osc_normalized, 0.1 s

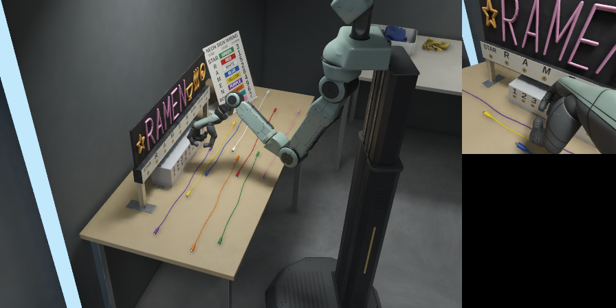R 599 -215 987, 11 36 -93, 97 -24 2, 8, tips 22 37 129, 24 76 131, 8 52 90, -13 48 80. Base. Camera 465 1654 2305, 0 -81 -59, -100 0 0

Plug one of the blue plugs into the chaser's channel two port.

[0.000, -0.003, -0.001, 0.001, 0.000, -0.013, 0.87, 0.000, 0.000, 0.000, 0.000, 0.000, 0.000, 0.000, 0.000, 0.000, 0.000, 0.000, 0.000, 0.000, 0.000, -0.044]
